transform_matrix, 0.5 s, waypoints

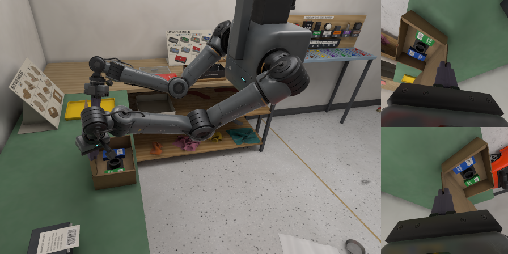R 675 -181 1028, 20 36 -91, -88 47 -1, 2. L 684 129 1028, 18 -37 -91, 91 41 1, 2. Base. Camera 578 874 1632, -27 -78 -56, -95 29 5
right matrix: -0.430 -0.880 0.203 0.675 -0.805 0.475 0.355 -0.181 -0.409 -0.011 -0.912 1.028; gripper: 0.002
left matrix: -0.375 0.910 0.179 0.684 0.832 0.415 -0.368 0.129 -0.409 0.011 -0.912 1.028; gripper: 0.002
base: 0.000 0.000 0.000

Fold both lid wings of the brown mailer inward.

right matrix: -0.637 -0.707 0.306 0.663 -0.646 0.707 0.287 -0.174 -0.419 -0.015 -0.908 1.028; gripper: 0.000
left matrix: -0.592 0.752 0.290 0.671 0.689 0.658 -0.302 0.123 -0.418 0.021 -0.908 1.027; gripper: 0.000
